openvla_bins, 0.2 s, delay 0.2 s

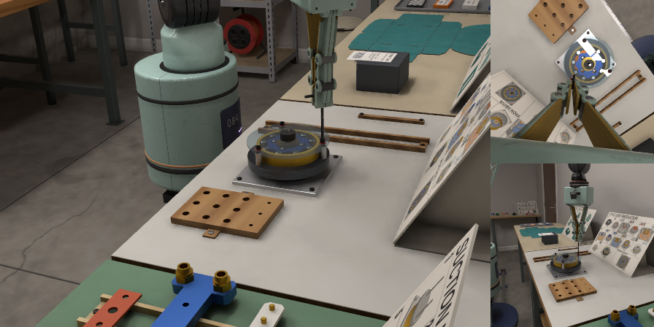R 140 -126 1219, 6 90 43, -26 -40 88, 4. Base. Camera 1413, -6 -90 -43

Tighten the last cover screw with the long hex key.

128 128 128 132 184 155 0 128 128 128
